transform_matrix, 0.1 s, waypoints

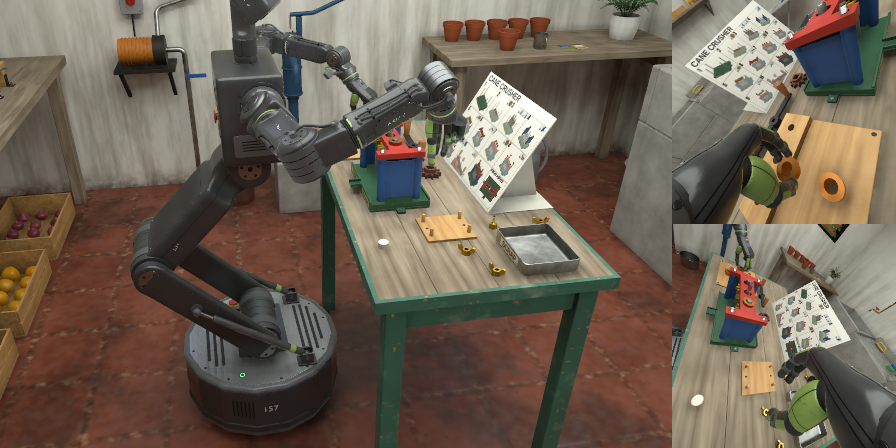R 395 -440 1059, -2 0 -100, 61 80 -1, 44, tips 15 17 124, 24 77 125, 6 76 125, -10 40 66, -21 39 60. L 413 251 883, -1 0 -100, -76 65 0, 28, tips 15 -26 124, 24 -68 125, 6 -70 125, -10 -41 60, -21 -40 54. Base. Camera -100 -1620 1615, 19 84 -50, 98 -22 0
right matrix: -0.795 0.606 -0.015 0.395 0.606 0.795 0.001 -0.440 0.012 -0.009 -1.000 1.059; gripper: 0.044; thumb: 0.015 0.017 0.124; index: 0.024 0.077 0.125; middle: 0.006 0.076 0.125; ring: -0.010 0.040 0.066; little: -0.021 0.039 0.060
left matrix: -0.655 -0.756 -0.007 0.413 -0.756 0.655 -0.004 0.251 0.008 0.002 -1.000 0.883; gripper: 0.028; thumb: 0.015 -0.026 0.124; index: 0.024 -0.068 0.125; middle: 0.006 -0.070 0.125; ring: -0.010 -0.041 0.060; little: -0.021 -0.040 0.054
base: 0.000 0.000 0.000

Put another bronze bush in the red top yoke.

right matrix: -0.789 0.614 -0.015 0.395 0.614 0.789 0.000 -0.440 0.012 -0.009 -1.000 1.059; gripper: 0.045; index: 0.024 0.076 0.125; middle: 0.006 0.077 0.126; ring: -0.010 0.040 0.065; little: -0.020 0.039 0.060
left matrix: -0.653 -0.758 -0.006 0.412 -0.758 0.653 -0.003 0.250 0.007 0.003 -1.000 0.884; gripper: 0.014; thumb: 0.017 -0.045 0.118; index: 0.023 -0.057 0.122; middle: 0.006 -0.058 0.121; ring: -0.010 -0.041 0.058
base: 0.000 0.000 -0.001
